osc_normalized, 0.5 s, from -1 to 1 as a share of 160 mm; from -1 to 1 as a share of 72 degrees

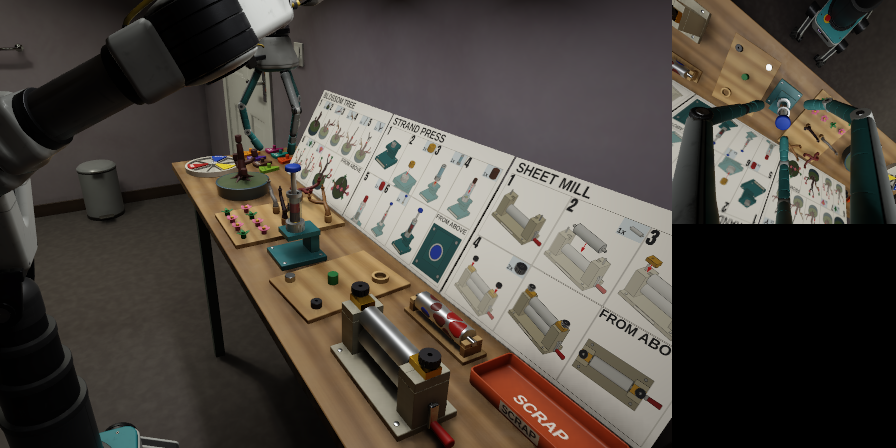R 536 -9 273, 1 0 -100, -22 98 0, 69, tips 0 -41 199, 35 20 199, -35 20 199. Base. Camera 305 -928 533, 32 85 -42, 93 -36 0

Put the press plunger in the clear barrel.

[-0.031, -0.024, 0.004, 0.000, 0.000, 0.000, 0.21, 0.000, 0.000, 0.000, 0.000, 0.000, 0.000, 0.000, 0.000, 0.000, 0.000, 0.000, 0.000]
